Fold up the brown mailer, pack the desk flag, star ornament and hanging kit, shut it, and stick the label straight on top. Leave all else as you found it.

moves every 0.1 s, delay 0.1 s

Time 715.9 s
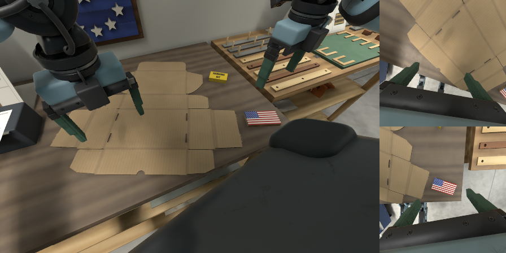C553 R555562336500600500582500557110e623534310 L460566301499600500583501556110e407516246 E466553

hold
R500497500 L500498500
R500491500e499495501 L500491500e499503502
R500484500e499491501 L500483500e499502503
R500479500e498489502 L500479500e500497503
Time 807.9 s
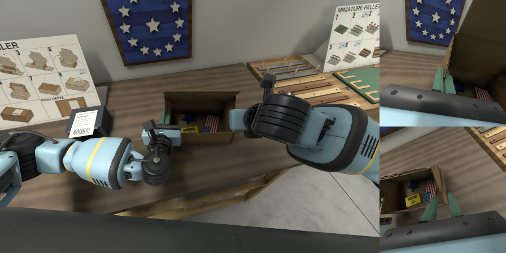C552 R540592330497575566600500504028e609576276 L480602345504509599600502496002e403581292 E504553

R538488531497481498500
R524483529492476496500
R510478523489473494500
R500476517488472493500
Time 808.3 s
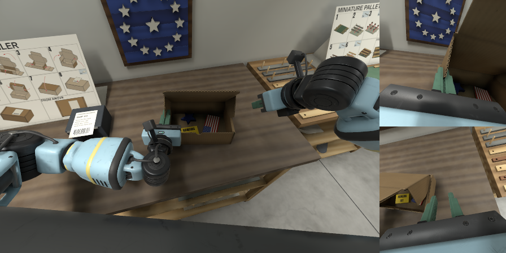C552 R554585341482580557594497534028e624567266 L481602345504509599600501496002e403581292 E504553

R495477513487471492500
R492478511487471492500
R489479509489471492540
R485482507491470492540
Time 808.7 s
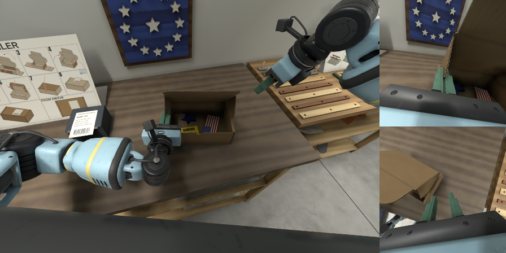C552 R552575346473591531570497571029e617557276 L481602345504509599600501496002e403581292 E504553

R480484505492470492534
R474487502495469493500
R469489500497469494500
R460492498498471494500e463482519
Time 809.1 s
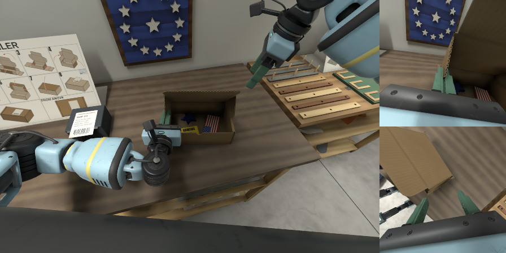C552 R542568348474596509530499595070e603549288 L481602345504509599600501496002e403581292 E504553

R452493497499474495500e461477517
R446497497499484497500e460482514
R442500497500494499500e459491512
R441502497e457496510
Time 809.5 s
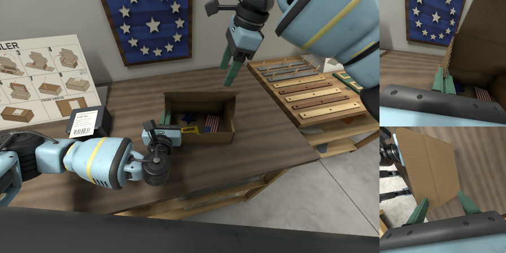C552 R521566347479598499499501600070e586541296 L481602345504509599600501496002e403581292 E504553

R445503496e460496507
R466507492e479503503
R489514487e502511500
R501520487
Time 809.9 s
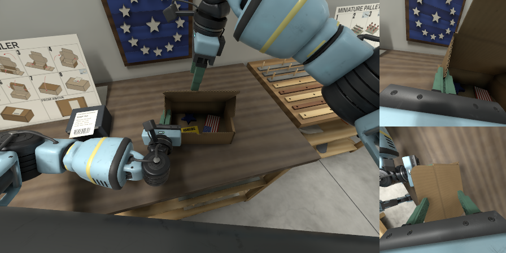C552 R502569344480598500499500600070e571540299 L481602345505509599600501495002e404581292 E504553

R501526488
R501529494502499500500
R502530500504499500500
R502527506506500500500
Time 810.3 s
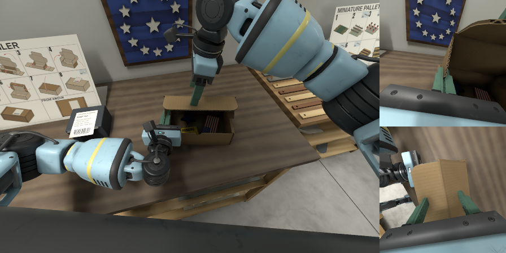C552 R502578339479598501498499600071e575546298 L480602345504508600600501496002e403581292 E504553

R501524511508500500500
R500518513508500500500
R500511512507500500500
R500499500501500500500
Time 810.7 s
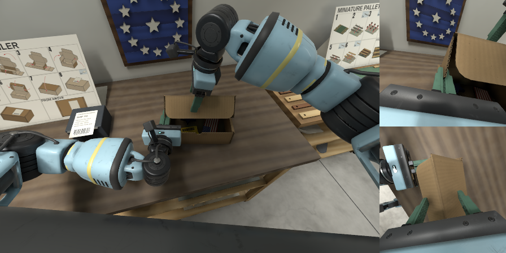C552 R502586343479597510498489599071e577551297 L480602345504509600600502496002e403581292 E504553

R501487489495501500500
R501478489492501500500
R500476494492500500500
R500484498495500500500
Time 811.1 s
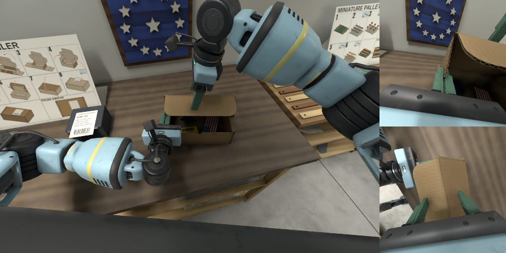C552 R502580340479598503499497600070e577549298 L480602345504509600600502496002e403581292 E504553

R500495500 L500503500498500500526
hold
L500500501
hold
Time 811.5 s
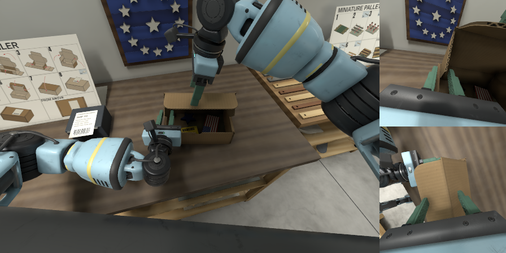C552 R502577339479598500499500600070e575547298 L481603345504510599600502496028e403581292 E504553

L500499498
L499498486
L499498473
L500497469e501506497
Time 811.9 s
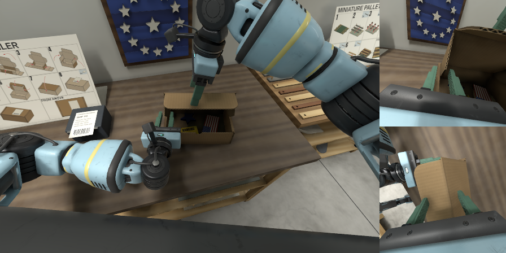C552 R502577339479598500499500600070e575547298 L480602341504511599600502496028e403581292 E504553

L497497472e499504498
Re501496500 L483500483e485499493
R500500500 L470503495498500500500
L473503505487501501500e467492483
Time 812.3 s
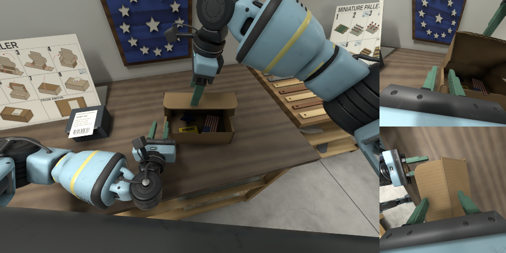C552 R502577339479598500499500600070e575546298 L475602331504511599600502496028e400583289 E504553

L483503509475502502500e473494484
L490502509469504502500e480495488
L492501509468506503500e485495491
L492501509469508504500e491496495
